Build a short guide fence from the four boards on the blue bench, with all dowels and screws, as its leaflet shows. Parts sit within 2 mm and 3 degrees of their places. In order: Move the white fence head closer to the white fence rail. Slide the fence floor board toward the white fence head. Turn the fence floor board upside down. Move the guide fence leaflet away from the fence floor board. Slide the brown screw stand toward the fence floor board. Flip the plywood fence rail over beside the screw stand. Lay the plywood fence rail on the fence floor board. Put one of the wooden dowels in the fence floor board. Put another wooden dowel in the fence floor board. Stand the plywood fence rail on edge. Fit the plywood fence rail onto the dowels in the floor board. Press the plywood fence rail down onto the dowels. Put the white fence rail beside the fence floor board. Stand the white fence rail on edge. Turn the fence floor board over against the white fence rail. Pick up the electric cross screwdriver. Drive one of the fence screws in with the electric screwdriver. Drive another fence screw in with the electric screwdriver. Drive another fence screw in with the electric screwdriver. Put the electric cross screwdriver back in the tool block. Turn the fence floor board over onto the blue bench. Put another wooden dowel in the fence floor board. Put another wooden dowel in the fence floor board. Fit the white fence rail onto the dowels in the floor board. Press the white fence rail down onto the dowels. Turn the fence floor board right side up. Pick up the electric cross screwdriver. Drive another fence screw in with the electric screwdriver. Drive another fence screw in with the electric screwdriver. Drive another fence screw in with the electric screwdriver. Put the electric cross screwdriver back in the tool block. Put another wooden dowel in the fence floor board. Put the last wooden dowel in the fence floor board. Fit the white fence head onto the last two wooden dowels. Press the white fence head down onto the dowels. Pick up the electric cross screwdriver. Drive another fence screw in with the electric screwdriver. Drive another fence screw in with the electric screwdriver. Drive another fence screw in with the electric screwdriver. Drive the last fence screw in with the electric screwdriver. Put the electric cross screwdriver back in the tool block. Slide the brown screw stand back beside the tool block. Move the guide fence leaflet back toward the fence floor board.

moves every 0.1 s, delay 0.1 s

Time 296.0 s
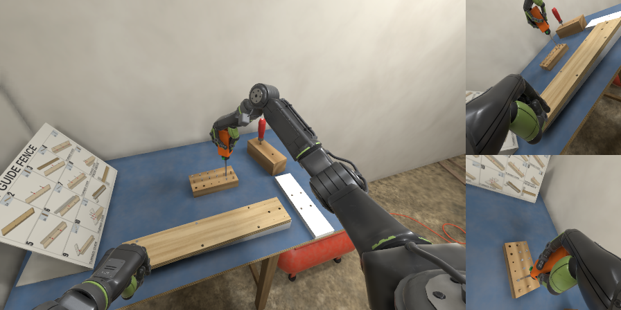C539 R491611395494600498407495537016t505528622i520540615m500577628r487578622l468569609e555587330 L450628303504597526487526404000t521456580i517452624m506456575r490460566l478462559e412626211

R499501496m502466486l508500499
R499504494502500498500t510551470i500500499m494470489r499490498l505499499
R499505495t511552470i500502501m493471489
R499504497
R500504498m498468487r500490499l507498500
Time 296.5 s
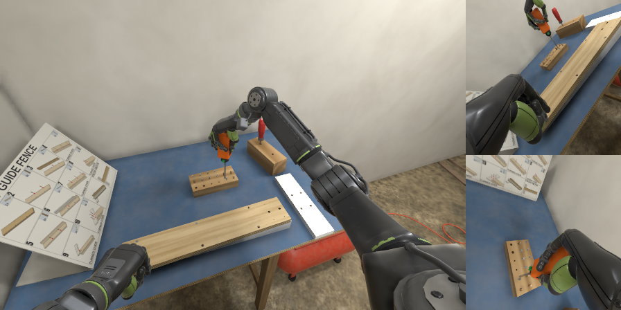C539 R491613394496600500407496537015t503528622i520538613m507577628r489579621l470571609e556589329 L450628303504597526487526404000t521456580i517452624m506456575r490460566l478462559e411626211

R500503499
R500501499
hold
Ri500501501l506499499
hold
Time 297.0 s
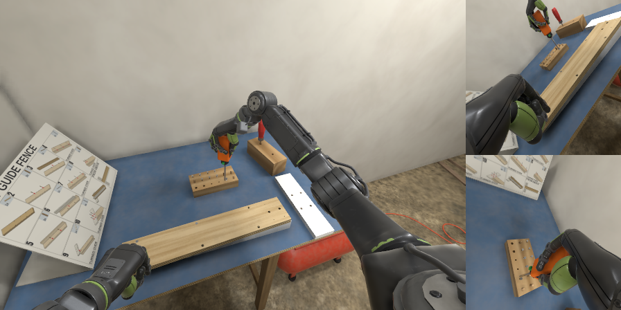C539 R491616394496600500407496537015t503528622i520538614m508577628r490580621l470571609e556590328 L450628303504597526487526404000t521456580i517452624m506456575r490460566l478462559e411626211

hold
R500493498
R500488498
R500486499
R500487499
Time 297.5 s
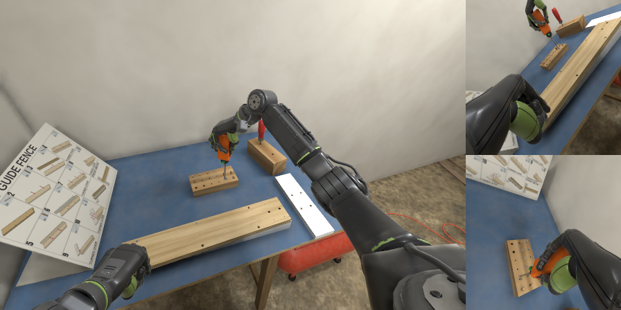C539 R491614394496600500407496537016t503528622i520539614m508577628r490580621l470571609e556589329 L450628303504597526487526404000t521456580i517452624m506456575r490460566l478462559e412626211

R499491498
hold
Rt512551470m497467486
hold
R500498499501500500500
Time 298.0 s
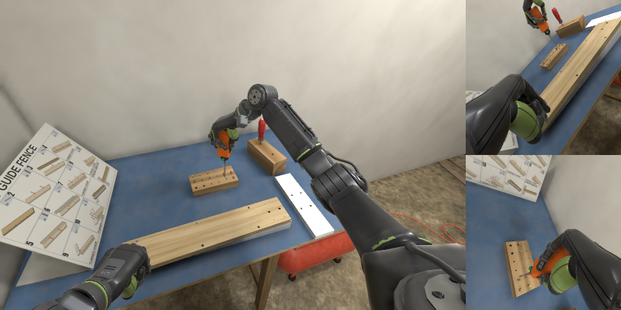C539 R491611394496600500407496537016t503528622i520539615m507578628r489580621l470571609e556588329 L450628303504597526487526404000t521456580i517452624m506456575r490460566l478462559e412626211

R501498499502500498500
R502499499502500497500
R502498499502500498500
Rl508499500
hold
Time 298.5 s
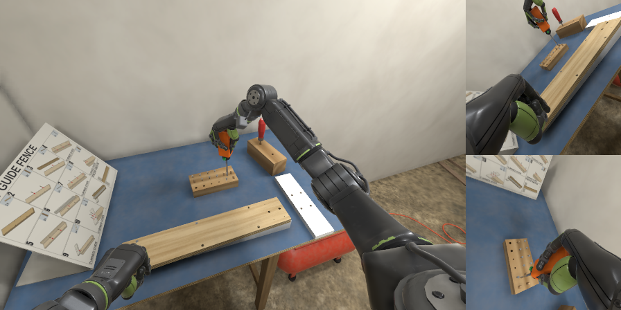C539 R492611395499600502407498537016t503528622i520539615m505578628r489579622l469570609e556588329 L450628303504597526487526404000t521456580i517452624m506456575r490460566l478462559e412626211

R499498498
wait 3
R499498498
hold
hold
R500497498
hold
R500499497
R498502496i500501501l509500500
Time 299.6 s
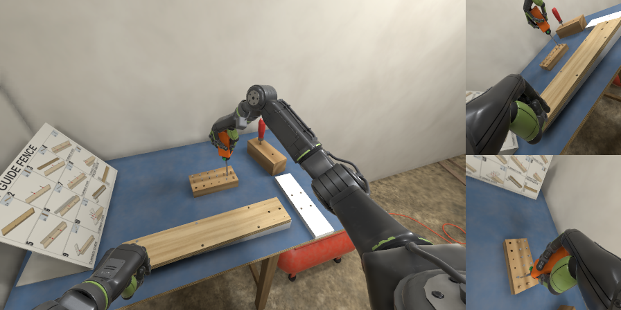C539 R491612394499600503407498537016t503528622i520539615m505578628r489579622l469570609e556588329 L450628303504597526487526404000t521456580i517452624m506456575r490460566l478462559e411626211

R498504496
R498504497
R499504498m500466485l509501499
R500505498
R500504499
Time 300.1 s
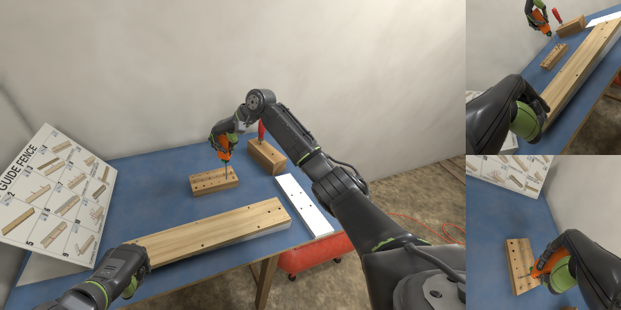C539 R491614394499600503407498537016t503528622i520540616m504578628r489579622l469570610e557590329 L450628303504597526487526404000t521456580i517452624m506456575r490460566l478462559e411626211

hold
hold
hold
hold
hold
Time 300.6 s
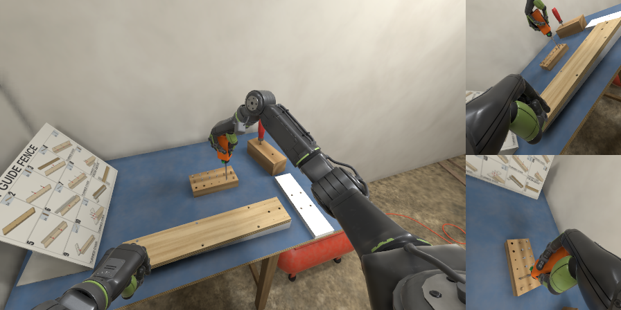C539 R491614394498600503407497537016t504528622i520540616m501578628r488579622l469570609e556590329 L450628304504596526487526404000t521456580i517452624m506456575r490460566l478462559e411626211

Rt509550470i500499499r502490498l509501500
hold
hold
R502501499
R502497499
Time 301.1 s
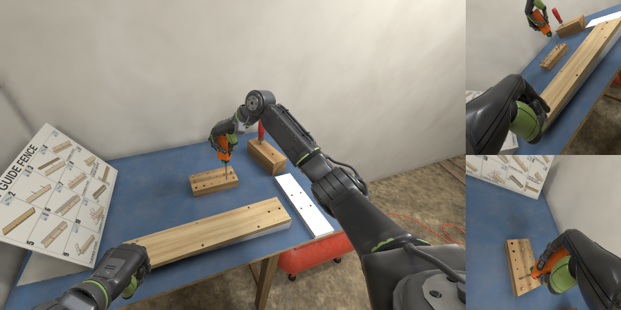C539 R491614394498600503407497537016t503528622i520540615m501578628r488579621l468570609e556590329 L450628304504596526487526404000t521456580i517452624m506456575r490460566l478462559e411626211

R502494499i500500501m504465485
R501490499
R500486499
R500483498
R500483498r501490499l509502499
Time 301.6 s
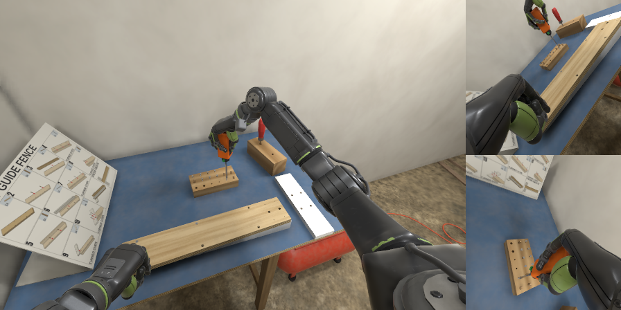C539 R491612393499600502407498537016t503528622i520540616m504578628r489579621l469570610e556589329 L450628303504597526487526404000t521456580i517452624m506456575r490460566l478462559e412626211

R499483498
R499483498
R499483498
R500488499
R500493499
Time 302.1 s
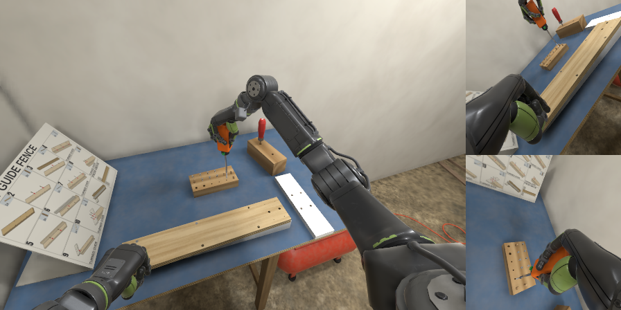C539 R491604393499600503407498537016t503528622i520540616m504578628r490580621l469571609e556585331 L450628303504597526487526404000t521456580i517452624m506456575r490460566l478462559e412626211

hold
hold
R502486493
R506475487500499500500
R513474478500494500500
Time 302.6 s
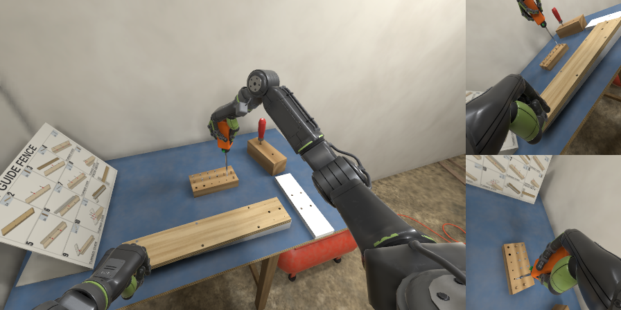C539 R492600392499600503407498537016t503528622i520540616m504578628r490580621l469571609e556584331 L450628303504597526487526404000t521456580i517452624m506456575r490460566l478462559e412626211

R518482469499488500500
R521490465499484500500
R522495464499482500500
R522498463498481500500
R522498462498481500500
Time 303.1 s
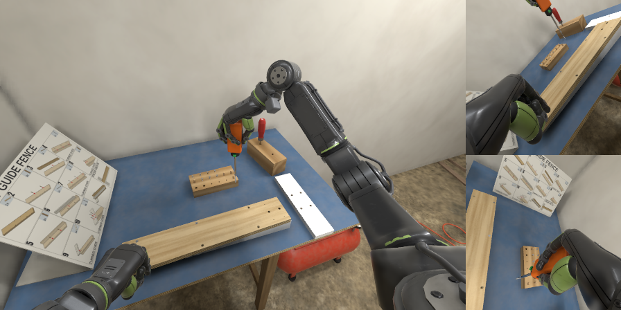C539 R502593376498600501401498512016t503528622i520540616m504578628r490580621l469571609e566585329 L450628303504597526487526404000t521456580i517452624m506456575r490460566l478462559e411626211

R521499463498482501500
R520501465498483501500e524502489
R516508472498489500500e527498488
R511513480e523501488
R505510489e512503492
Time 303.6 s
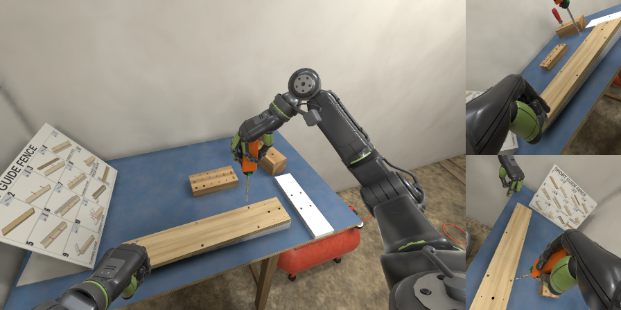C539 R512596359497600498401497486016t503528622i520540616m504578628r490580621l469571609e580587323 L450628304504596526487526404000t521456580i517452624m506456575r490460566l478462559e411626211

hold
hold
hold
R499501498502499500500
R500503497503499500500
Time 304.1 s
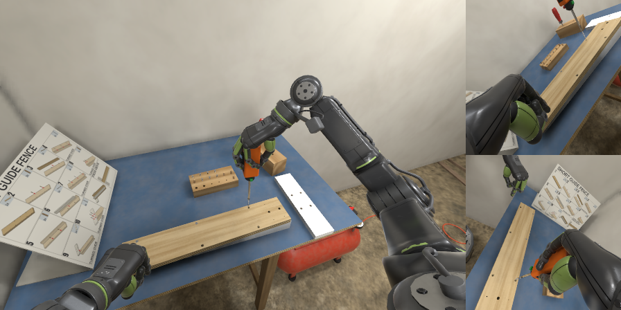C539 R513598358497600497401497486016t503528622i520540616m504578628r490580621l469571609e583588320 L450628304504597526487526404000t521456580i517452624m506456575r490460566l478462559e411626211

hold
hold
R499498499
hold
Ri500500499m501465484r500490499
hold
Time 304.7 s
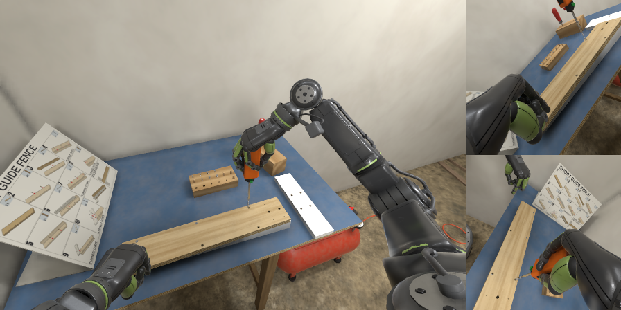C539 R513600358497600499401497485016t503528622i520540616m504578628r490580621l469571609e583589320 L450628304504597526487526404000t521456580i517452624m506456575r490460566l478462559e411626211

R499498498
R499501498
R499503498
R500503499i500502501r499490499l508500500
R500503499
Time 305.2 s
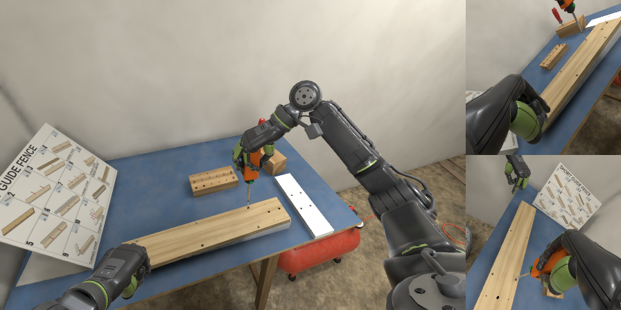C539 R513601358497600499401497485015t502528622i520539615m507578627r490580621l470572609e584589319 L450628304504597526487526404000t521456580i517452624m506456575r490460566l478462559e411626211

R500505499
R500498498
hold
hold
hold
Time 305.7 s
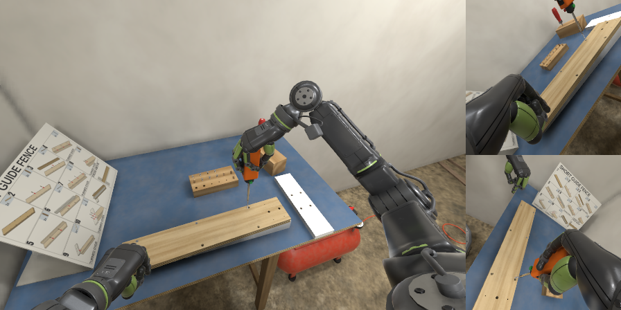C539 R513601358497600500401497485016t502528622i520540615m507578627r489580621l470572609e584589319 L450628304504597526487526404000t521456580i517452624m506456575r490460566l478462559e411626211

hold
hold
R500496498501500499500t512550470l508501500
R500494498
R499492498502499500500
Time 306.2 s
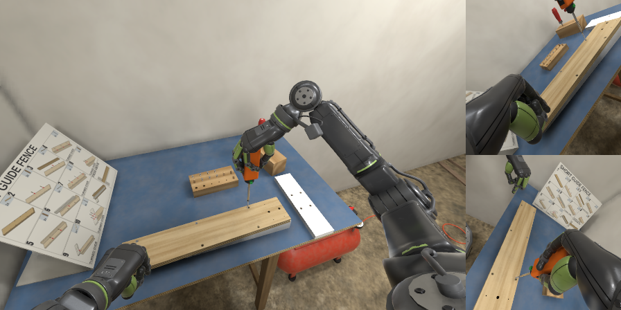C539 R513601358498600500401498485016t503528622i520540615m507578627r489580621l470572610e584589320 L450628304504597526487526404000t521456580i517452624m506456575r490460566l478462559e411626211

R499492498i500502501r500490499l508502499
hold
R500496498501500500500
hold
Rl508501500
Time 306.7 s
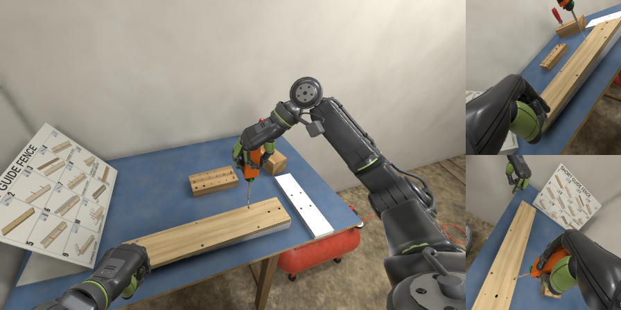C539 R513599357498600501401498484016t503528622i520540615m507578627r490580622l470572609e584588320 L450628304504597526487526404000t521456580i517452624m506456575r490460566l478462559e411626211

R499499499
R500500499
R501501499
R501500499
hold
